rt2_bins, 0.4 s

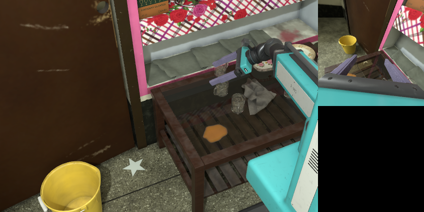R 683 36 692, 48 67 -57, 83 -56 4, 108. Camera -410 655 1707, 69 -22 -69, -37 -93 -7

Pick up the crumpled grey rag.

0 150 76 114 105 134 76 58
